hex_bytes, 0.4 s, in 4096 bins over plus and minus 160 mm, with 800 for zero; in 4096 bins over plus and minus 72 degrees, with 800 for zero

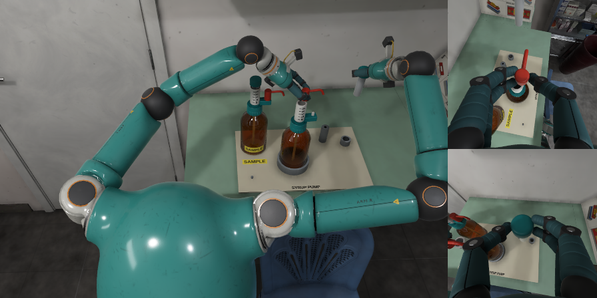R 391 636 891, -15 60 79, 98 1 18, 31, tips 0 -25 145, 12 23 146, -12 23 146. L 214 678 853, 70 70 11, 17 -1 -98, 15, tips 0 17 145, 12 -15 146, -12 -16 146. Base. Camera 1880, -2 73 68, 100 3 0

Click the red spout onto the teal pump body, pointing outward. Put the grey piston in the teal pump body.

8757D876B8098007F2DF280080080080080080080080080080A7A4A58800800800FF7800800800800800800800800800800800800
